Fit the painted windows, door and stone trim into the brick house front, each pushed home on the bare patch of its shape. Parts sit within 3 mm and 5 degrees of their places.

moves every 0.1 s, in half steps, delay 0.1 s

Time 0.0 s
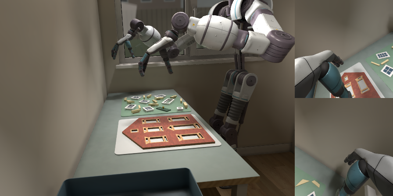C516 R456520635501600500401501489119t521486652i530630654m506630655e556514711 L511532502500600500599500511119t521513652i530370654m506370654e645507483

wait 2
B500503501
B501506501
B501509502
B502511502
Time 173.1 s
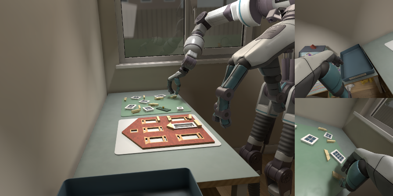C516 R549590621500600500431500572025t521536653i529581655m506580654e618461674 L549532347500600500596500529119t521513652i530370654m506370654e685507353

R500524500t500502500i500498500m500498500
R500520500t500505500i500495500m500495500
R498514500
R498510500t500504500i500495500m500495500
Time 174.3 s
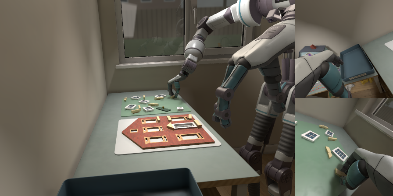C516 R548596621499600501430499571011t521542653i530573654m506573654e621469674 L549532347500600500596500529119t521513652i530370654m506370654e685507353

hold
R500498500
R500484500
R499466496
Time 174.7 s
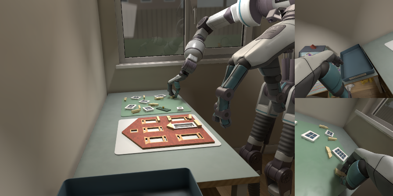C516 R548595621499600501430499571011t522542653i530573654m506573654e621469674 L549532347500600500596500529119t521513652i530370654m506370654e685507353

R489452478500496500500
R480452455500490500500
R466466428500484500500
R457486409500480500500
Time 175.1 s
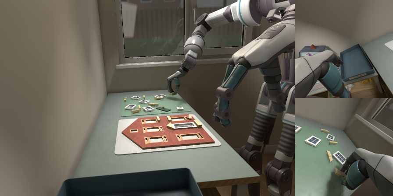C516 R546587617499600501428499569011t521542653i530573654m506573654e619464674 L549532347500600500596500529119t521513652i530370654m506370654e684507353

R451498398500478500500e517640476
R448500397500478502500e502634463
R448500395500478502500
R450502396500478502500
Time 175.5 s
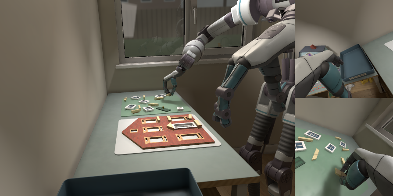C516 R537585597499600501418499558011t522542653i530573654m506573654e621489669 L549532347500600500596500529119t521513652i530370654m506370654e684507353

R450500396498478502500
R451498398498478502500
R453500398498478502500e461574437
R451502398500478502500e455564434
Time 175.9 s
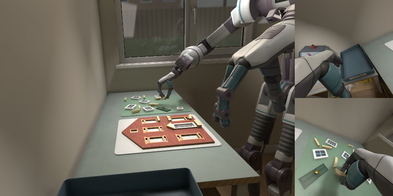C516 R526585576499600501410498544011t522542653i530573654m506573654e616510658 L549532347500600500596500529119t521513652i530370654m506370654e684507353

R450500396500478502500
R450500396498478502500
R451502398498478502500
R451500400498478502500
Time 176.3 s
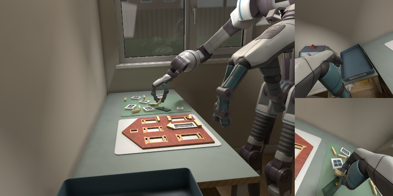C516 R516585555498600501405498530011t522542653i530573654m506573654e607523643 L549532347500600500596500529119t521513652i530370654m506370654e684507353

R451500398498478502500e449532427
R453500398500478502500
R451500398500478502500
R450500396498478502500
